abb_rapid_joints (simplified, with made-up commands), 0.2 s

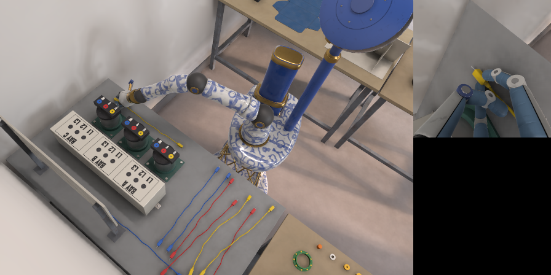R joints 81 65 5 66 -71 15 -101, 156 -756 20, -7 -70 -71, 6 71 -71, 20, tips 0 28 101, 12 2 145, -13 3 145. Torso joints 511. Base. Camera 934 -1 1488, -47 -13 -87, -41 91 8
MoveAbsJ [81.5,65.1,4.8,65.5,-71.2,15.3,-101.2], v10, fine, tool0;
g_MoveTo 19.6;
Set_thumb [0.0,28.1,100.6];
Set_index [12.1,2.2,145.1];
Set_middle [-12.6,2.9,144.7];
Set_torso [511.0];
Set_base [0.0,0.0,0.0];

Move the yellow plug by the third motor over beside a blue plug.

MoveAbsJ [82.8,62.6,7.6,67.1,-69.2,17.7,-104.6], v100, fine, tool0;
g_MoveTo 4.8;
Set_thumb [0.0,28.0,100.7];
Set_index [-1.6,1.0,138.8];
Set_middle [0.8,1.2,138.4];
Set_base [0.1,0.0,0.0];
